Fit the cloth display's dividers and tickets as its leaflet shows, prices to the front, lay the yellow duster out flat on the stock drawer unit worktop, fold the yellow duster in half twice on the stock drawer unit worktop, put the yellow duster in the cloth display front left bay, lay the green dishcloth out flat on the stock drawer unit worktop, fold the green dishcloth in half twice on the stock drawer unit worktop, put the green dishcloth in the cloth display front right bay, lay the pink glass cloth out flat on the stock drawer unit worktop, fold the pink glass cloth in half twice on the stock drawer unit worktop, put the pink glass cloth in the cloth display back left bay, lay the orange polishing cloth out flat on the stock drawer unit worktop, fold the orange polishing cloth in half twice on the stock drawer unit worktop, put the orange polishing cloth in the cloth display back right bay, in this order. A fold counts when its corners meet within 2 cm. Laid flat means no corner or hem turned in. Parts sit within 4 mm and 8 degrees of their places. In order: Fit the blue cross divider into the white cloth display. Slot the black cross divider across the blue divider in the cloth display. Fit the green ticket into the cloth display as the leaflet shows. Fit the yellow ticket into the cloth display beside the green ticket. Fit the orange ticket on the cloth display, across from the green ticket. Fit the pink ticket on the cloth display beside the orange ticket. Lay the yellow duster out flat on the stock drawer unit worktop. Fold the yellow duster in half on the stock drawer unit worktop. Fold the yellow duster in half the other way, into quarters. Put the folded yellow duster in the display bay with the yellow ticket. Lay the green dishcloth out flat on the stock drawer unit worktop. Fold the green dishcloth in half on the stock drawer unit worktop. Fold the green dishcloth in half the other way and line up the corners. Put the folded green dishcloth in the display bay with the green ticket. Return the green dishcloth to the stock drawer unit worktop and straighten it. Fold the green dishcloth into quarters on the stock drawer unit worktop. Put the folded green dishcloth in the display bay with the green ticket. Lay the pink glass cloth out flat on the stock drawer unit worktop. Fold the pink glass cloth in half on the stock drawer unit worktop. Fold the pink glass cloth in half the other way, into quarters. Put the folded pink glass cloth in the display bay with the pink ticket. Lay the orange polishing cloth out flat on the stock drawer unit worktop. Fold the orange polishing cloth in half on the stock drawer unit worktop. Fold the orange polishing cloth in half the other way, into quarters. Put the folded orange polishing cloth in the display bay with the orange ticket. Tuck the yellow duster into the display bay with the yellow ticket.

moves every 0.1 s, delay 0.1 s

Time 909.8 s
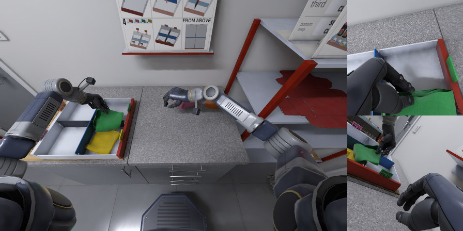C552 R493624363456588516417453530007t515536625i523558626m507557626r490540566l479539560e592598295 L409634361540590481527469409000t514464626i524450626m506448626r490457556l478458551e386589270 E500552

L501509512500500505500
L501507509500500504500
L501505506499500503500
L501502503e502495507
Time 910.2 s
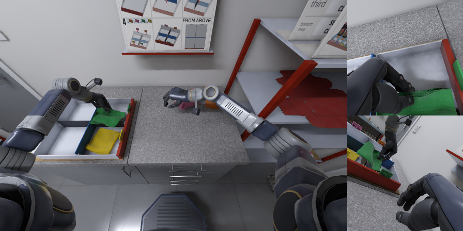C552 R493624363456588516417453530007t515536625i523558626m507557626r490540566l479539560e592598295 L409638366534592479528469409000t514464626i524450626m506448626r490457556l478458551e388588275 E500552

hold
hold
hold
hold
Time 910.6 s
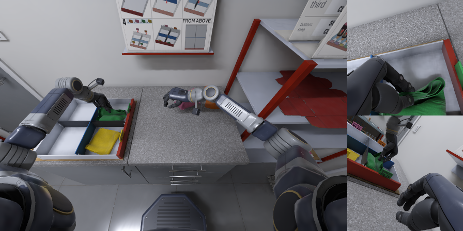C552 R493624363456588516417453530007t515536625i523558626m507557626r490540566l479539560e592598295 L408638367533592479529469409000t514465626i524450626m506448626r490457556l478458551e388588275 E500552

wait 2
L501500501501500501500
L501501504501500502500
L502503507501501503500
L502503510502501504500
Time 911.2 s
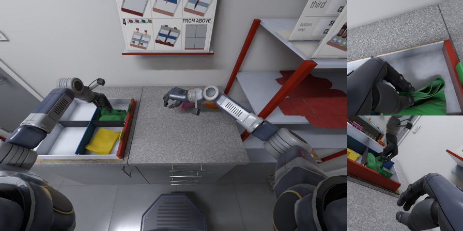C552 R493624363456588516417453530007t515536625i523558626m507557626r490540566l479539560e592598295 L409639369532593480529470409000t514465626i524450626m506448626r490457556l478458551e389588277 E500552

L501504511502500504500
L502504510502500504500
L502504510502500504500
L502503510503500504500
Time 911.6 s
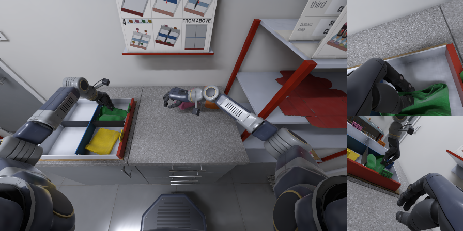C552 R493624363456588516417453530007t515536625i523558626m507557626r490540566l479539560e592598294 L409641374526595482530474408000t514464626i524450626m506448626r490457556l478458551e391587281 E500552

L501503510504500505500
L502503509504500504500
L502504509504499504500
L501504509504499504500
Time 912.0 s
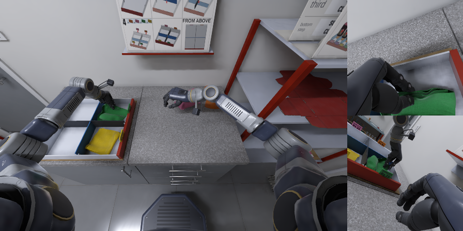C552 R493624363456588516417453530007t515536625i523558626m507557626r490540566l479539560e592598295 L409643378521597486531480407000t514464626i524450626m506448626r490457556l478458551e392588283 E500552

L501503508504500503500
L501501505503500502500
L501500502
hold
